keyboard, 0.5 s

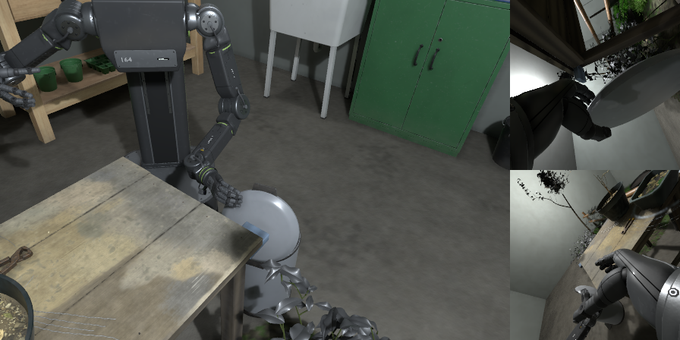R -536 411 838, 97 9 21, 18 29 -94, 81, tips 13 -10 103, 18 89 104, 3 90 105, -11 90 102, -24 88 86. L -11 749 804, 95 21 -23, 15 32 93, 50, tips 13 -8 105, 17 -71 105, 3 -71 105, -10 -71 103, -24 -73 91. Camera 1292, 3 62 79, 100 -5 0

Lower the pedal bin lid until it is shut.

L> d55 f20 w59 k17 q7 j10 x1
